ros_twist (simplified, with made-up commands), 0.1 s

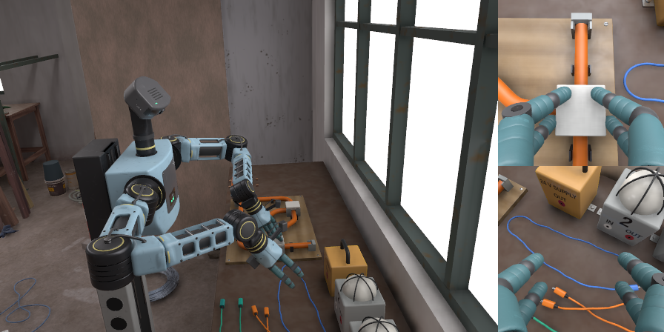R 459 -302 171, 50 29 -82, 50 -87 0, 80, tips 19 -48 131, 19 48 131, -19 48 131, -19 -48 131. L 454 43 68, 48 0 -88, -1 -100 -1, 20, tips 19 18 131, 19 -18 131, -19 -35 131, -19 35 131. Base. Camera 391 -1237 832, -1 94 -35, 100 -1 -6

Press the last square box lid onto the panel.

right_twist: {linear: {x: 0.000, y: 0.000, z: 0.000}, angular: {x: 0.00, y: 0.00, z: 0.00}}
right_gripper: {position: 0.080}
right_thumb: {thumb_x: 0.000, thumb_y: 0.000, thumb_z: 0.000}
right_index: {index_x: 0.000, index_y: 0.000, index_z: 0.000}
right_middle: {middle_x: 0.000, middle_y: 0.000, middle_z: 0.000}
right_ring: {ring_x: 0.000, ring_y: 0.000, ring_z: 0.000}
left_twist: {linear: {x: 0.007, y: 0.003, z: -0.020}, angular: {x: 0.01, y: 0.41, z: 0.00}}
left_gripper: {position: 0.020}
left_thumb: {thumb_x: 0.000, thumb_y: 0.000, thumb_z: 0.000}
left_index: {index_x: 0.000, index_y: 0.000, index_z: 0.000}
left_middle: {middle_x: 0.000, middle_y: 0.000, middle_z: 0.000}
left_ring: {ring_x: 0.000, ring_y: 0.000, ring_z: 0.000}
cmd_vel: {linear: {x: 0.000, y: 0.000}, angular: {z: 0.00}}
